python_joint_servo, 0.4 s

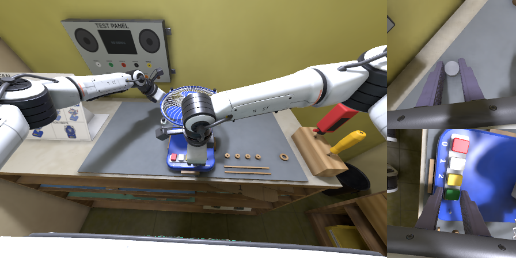R joints 98 13 -102 111 -96 79 9, 378 2 65, 16 0 -99, 99 0 16, 33. L joints 87 25 -109 52 -60 37 -31, 720 135 37, 44 -43 -79, -71 -71 0, 27. Torso joints 354. Camera 148 3 490, 65 3 -76, 4 -100 0
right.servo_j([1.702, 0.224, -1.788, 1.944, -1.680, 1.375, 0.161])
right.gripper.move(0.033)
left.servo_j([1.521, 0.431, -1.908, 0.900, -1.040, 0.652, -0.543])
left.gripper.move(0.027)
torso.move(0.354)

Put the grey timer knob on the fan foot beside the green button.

right.servo_j([1.712, 0.225, -1.777, 1.946, -1.666, 1.385, 0.158])
left.servo_j([1.537, 0.452, -1.916, 0.935, -1.048, 0.650, -0.526])
left.gripper.move(0.017)
